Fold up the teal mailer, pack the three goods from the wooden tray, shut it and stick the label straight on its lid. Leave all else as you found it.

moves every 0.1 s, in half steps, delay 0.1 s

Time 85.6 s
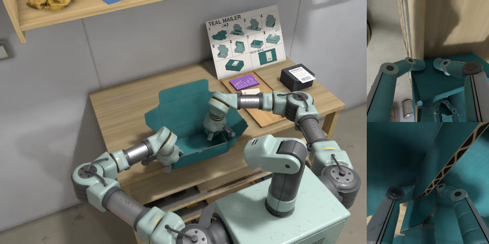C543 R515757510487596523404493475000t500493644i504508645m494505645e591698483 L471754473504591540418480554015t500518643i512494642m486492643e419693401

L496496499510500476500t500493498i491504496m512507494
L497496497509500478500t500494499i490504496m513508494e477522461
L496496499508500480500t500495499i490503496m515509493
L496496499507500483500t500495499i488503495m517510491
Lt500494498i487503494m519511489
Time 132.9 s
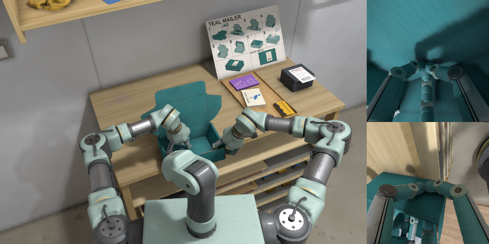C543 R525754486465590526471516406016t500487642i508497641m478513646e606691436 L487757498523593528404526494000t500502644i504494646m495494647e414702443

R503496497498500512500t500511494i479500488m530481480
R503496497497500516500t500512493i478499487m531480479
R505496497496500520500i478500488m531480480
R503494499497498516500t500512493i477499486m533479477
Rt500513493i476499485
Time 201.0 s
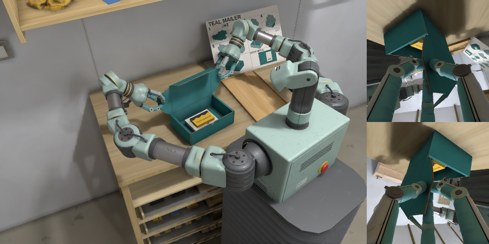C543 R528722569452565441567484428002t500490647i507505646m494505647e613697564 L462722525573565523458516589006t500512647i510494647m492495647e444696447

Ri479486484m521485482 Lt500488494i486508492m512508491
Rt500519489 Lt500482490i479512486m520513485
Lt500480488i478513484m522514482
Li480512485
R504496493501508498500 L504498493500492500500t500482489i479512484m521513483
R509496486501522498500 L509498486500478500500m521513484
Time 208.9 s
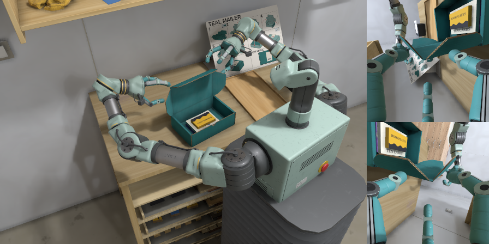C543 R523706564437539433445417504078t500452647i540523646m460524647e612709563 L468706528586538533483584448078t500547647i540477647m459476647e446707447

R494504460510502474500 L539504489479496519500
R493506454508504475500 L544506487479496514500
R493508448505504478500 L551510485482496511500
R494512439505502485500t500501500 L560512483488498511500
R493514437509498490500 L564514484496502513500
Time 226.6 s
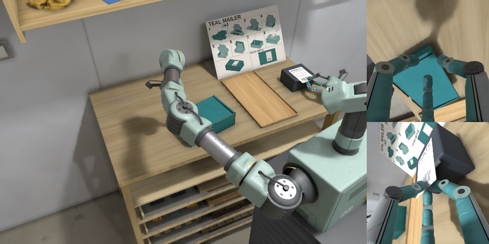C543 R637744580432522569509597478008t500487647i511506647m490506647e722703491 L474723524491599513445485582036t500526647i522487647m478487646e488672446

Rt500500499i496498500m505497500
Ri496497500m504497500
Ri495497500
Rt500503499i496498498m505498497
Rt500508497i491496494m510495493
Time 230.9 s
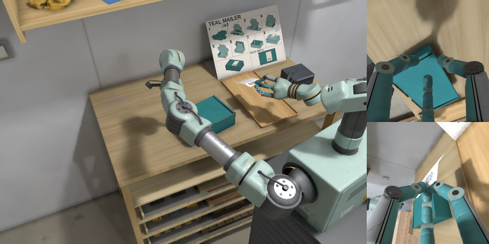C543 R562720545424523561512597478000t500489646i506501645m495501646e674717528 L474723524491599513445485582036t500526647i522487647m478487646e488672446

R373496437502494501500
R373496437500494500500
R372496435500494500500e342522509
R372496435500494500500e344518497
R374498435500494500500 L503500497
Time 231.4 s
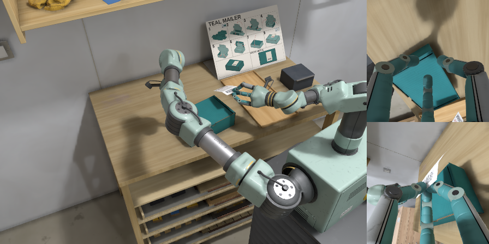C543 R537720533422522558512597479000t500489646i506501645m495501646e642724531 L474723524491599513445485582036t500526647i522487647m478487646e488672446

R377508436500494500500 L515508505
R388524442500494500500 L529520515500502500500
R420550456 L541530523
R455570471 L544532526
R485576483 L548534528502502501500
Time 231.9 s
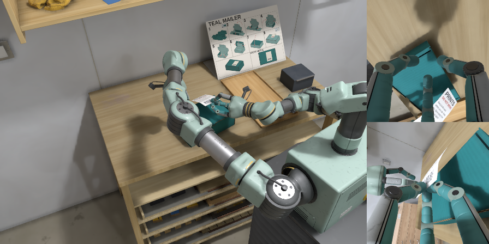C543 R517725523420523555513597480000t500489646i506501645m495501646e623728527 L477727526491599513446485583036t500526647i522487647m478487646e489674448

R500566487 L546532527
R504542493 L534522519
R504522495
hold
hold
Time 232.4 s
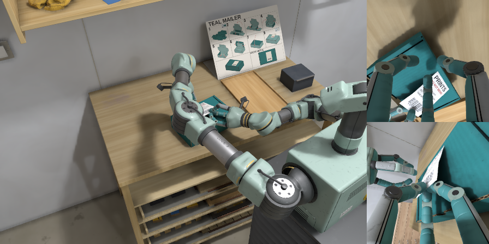C543 R516736521420522555513597480000t500489646i506501645m495501646e623735524 L484732531491599513446484583036t500526647i522487647m478487646e493677452

L503498497
hold
R503496499
hold
R503494499
L503496497
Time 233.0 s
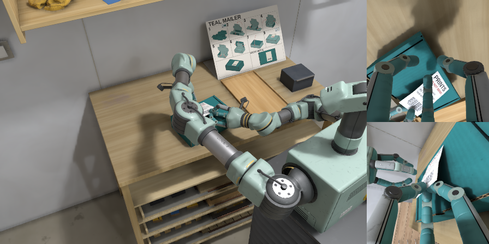C543 R516736521420523555513597479000t500489646i506501645m495501646e623735523 L484732531491599513446484583036t500526647i522487647m478487646e493677452

hold
R503496499
hold
hold
L531502516
L560506536
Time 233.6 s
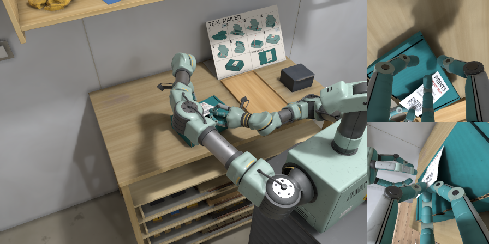C543 R517736521420522555513597480000t500489646i506501645m495501646e623735524 L485732531491599513446484583036t500526647i522487647m478487646e493677453

L584510554
L589512557
L577522549
L560532536
L536538520
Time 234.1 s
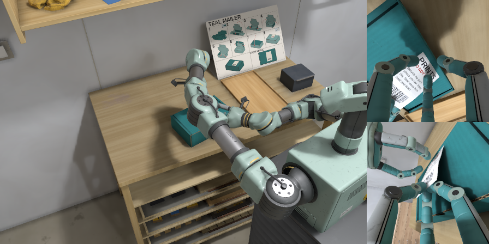C543 R517736522420522555513597479000t500489646i506501645m495501646e623735524 L499735541491599513446484583036t500526647i522487647m478487646e505679462

L517534507
L506522500
hold
Li501499501
L501510496
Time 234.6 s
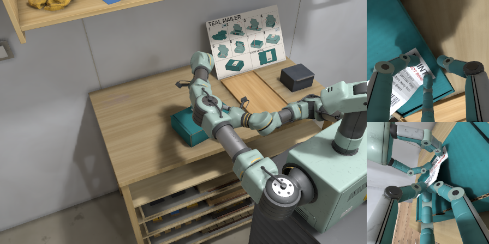C543 R517736521420523555513597479000t500489646i506501645m495501646e623735524 L502739543491599513446484583035t500526647i522488646m478488646e509683465

Lm499499501
Li501498501
Lm498499502
Li501497502
Rt500509496i488495493m513494492
Rt500503499i496498498m505498498 Lm498498502
Rt500499500i501500500m499500500 Li501496502m497498502
Rt500498500i502501500m498501500
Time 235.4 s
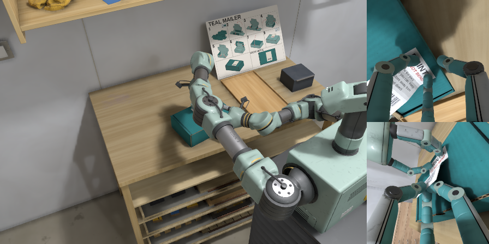C543 R517736521420522555513597479000t500489646i506502646m495501647e623735524 L502739543491599513446484583035t500527647i522488646m479488646e509683465

Rt500497499i503501499m497502499
Rt500496500i503502500m496502500
Rt500497500i503501500m496502500 Li502495502
Rt500501500m495502501 Lm496498502
Ri502500500
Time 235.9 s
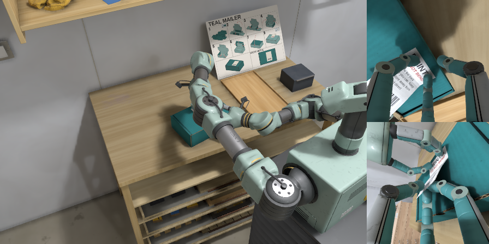C543 R517736521420522555513597479007t500484646i510504646m493503645e623735524 L502739544491599513446484583035t500527647i522488646m478487646e509683465

Rm495502502
Lm496498502
R503498490i502501500m495502501 Li502494501
R509498486i502502500m497502500 Lm495497502
R517498474t500499500
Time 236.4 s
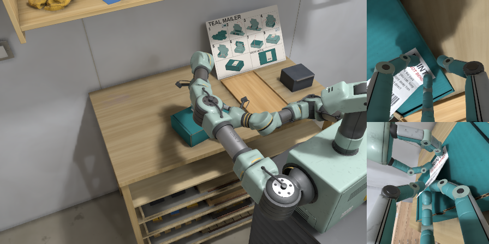C543 R517736521420522555513597480010t500486646i512505646m488505647e623735523 L502739544491599514446484583035t500527647i522488646m478487646e509683465

R527494467t500499501i501502501m499502500
R554486462 Li503495502
R584478468t500499501
R608468496i500501500m500501500
R619462527 Lm494497502
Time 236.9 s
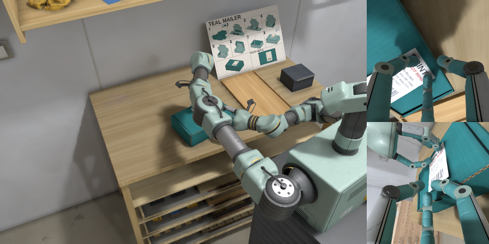C543 R526734515419523555513597479014t500485647i513507647m487507646e630738523 L502739544491599514446484583035t500527647i522487646m478487646e509683465

R621452557
R616446572
R611444579e657406528
R604446577
R575458555 Li504495503
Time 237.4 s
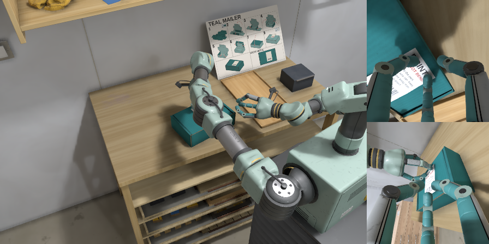C543 R550725527420522555513597480014t500485647i513508646m487508646e659724529 L502739544491599514446484583035t500527647i522487646m478487646e509683465

R543474530 Lm493497503
hold
hold
hold
Li505495502
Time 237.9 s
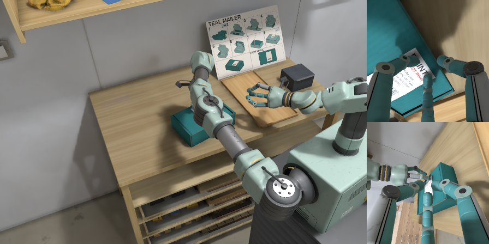C543 R557721533420522555513597480014t500485647i513508646m487508646e667719529 L502739544491599513446484583036t500527647i522487647m478487647e509683465

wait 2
R497500497
R494502498 Li505496502
hold
Li506496502m493497502
hold
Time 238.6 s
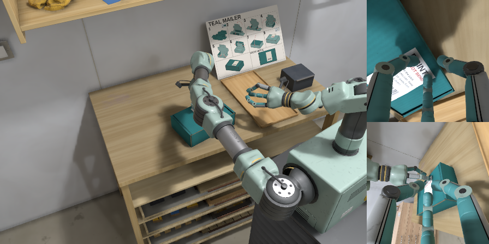C543 R557721533420522555513597479014t500485647i513508646m487508646e666720529 L502739544491599513446484583036t500527647i522487647m478487647e509683465

hold
L513490479497500497500m492497502
L525470460492500493500
L539468435488500492500
L547474418488500492500i499500500m502500500
L546502420488500492500i496503499m505502499e447502462
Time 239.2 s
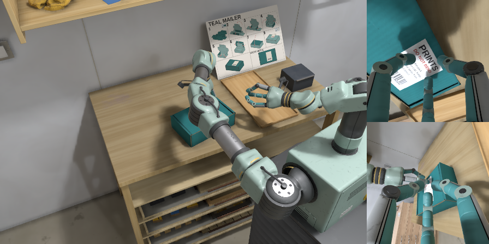C543 R557721533420523555513597479014t500485647i513508646m487508646e666720529 L507736536494600508446490584045t500527647i527483649m471485648e503679460

L537526434490500493500i495503498m506502498
L523538459
L514536477495500496500
L506524489
Lm501500500
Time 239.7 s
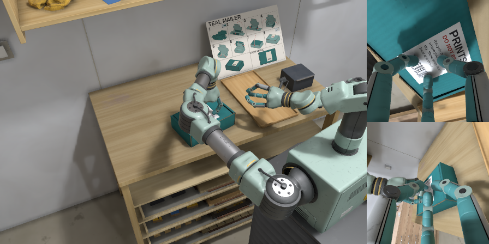C543 R557721533420522555513597479014t500485647i513508646m487508646e666720529 L512740528498600504446495584037t500527647i523487646m477487646e497681457

hold
Lt500498499m501499501
hold
hold
Rt500492500i507504500m493504500 L493478489
Rt500487500i511506500m489506500 L481444479t500499500i499497502
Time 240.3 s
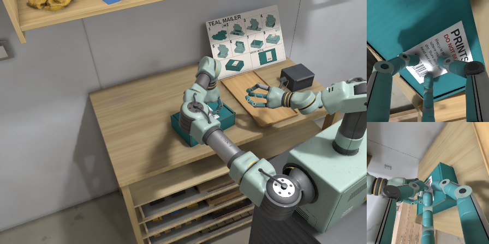C543 R557721533420522555513597479014t500485647i513508646m487508646e666720529 L512740528498600504445496584035t500526646i523489646m478489646e497682457

Ri510506500m490506500 L458426460504500501500m500497501
L437426440505500504500t500500501i500500501m500499500
L421442423505500504500t500501500i500501499m500500499
L413452418505500504500t500501500m499501500
L409458417505500504500
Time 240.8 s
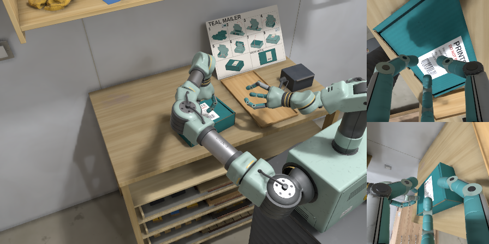C543 R557721533420522555513597480039t500472647i524514646m476514646e666720529 L502729519496600506446493584036t500526647i522487647m478486646e486673445

L409462417505500504500
L409462415505500504500
L411462416505500504500
L411460416507500504500
L414462419
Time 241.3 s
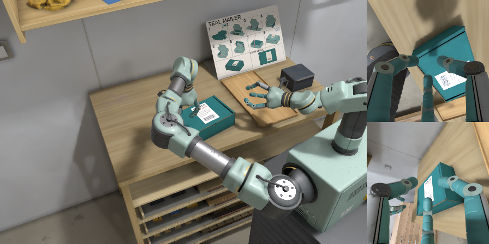C543 R557721533420522555513597479040t500472647i524514646m476514646e666720529 L484721503494599510446489583036t500526646i522487646m477487647e474669426

L437472440
L465484464502500501500
hold
hold
hold
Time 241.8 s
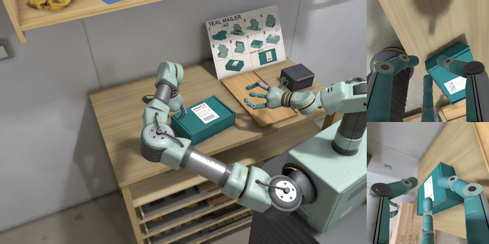C543 R556721533420523555513597479040t500472647i524514646m476514646e666720529 L474717494493599512446486583036t500526646i522487646m477487647e471668417

hold
R501496496
hold
hold
L500498500
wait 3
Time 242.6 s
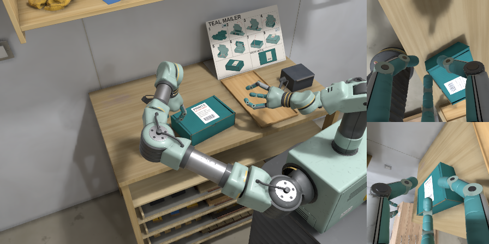C543 R556721533420523555513597479040t500472647i524514646m476514646e666720529 L474717494493599512446486583036t500526646i522487646m477487647e471668417

hold
hold
hold
hold
hold
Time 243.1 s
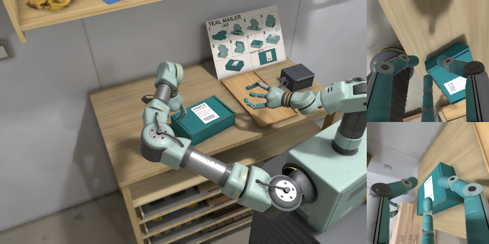C543 R556721533420522555513597479040t500472647i524514646m476514646e666720529 L474717494493599512446486583036t500526646i522487646m477487647e471668417

hold
hold
hold
hold
hold
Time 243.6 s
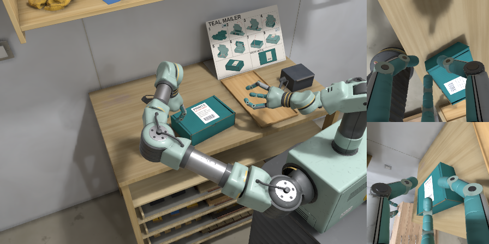C543 R556721533420522555513597479040t500472647i524514646m476514646e666720529 L474717494493599512446486583036t500526646i522487646m477487647e471668417

done
